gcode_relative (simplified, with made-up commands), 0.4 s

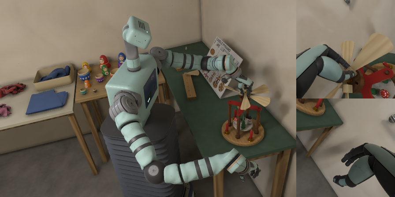R 574 -273 942, 0 0 -100, 72 70 0, 35, tips 12 15 104, 18 63 106, 4 63 105. L 538 126 1084, 0 5 -100, -100 -2 -1, 1, tips 13 -30 104, 13 -49 105, 6 -38 52. Base. Camera 548 -1029 1897, -35 74 -57, 93 32 -16

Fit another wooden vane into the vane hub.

T1 G91 G1 X0.0 Y0.0 Z0.0 A0.0 B0.0 C0.0 S35.1
T2 G91 G1 X1.2 Y3.0 Z-6.7 A-0.6 B2.5 C2.5 S0.0
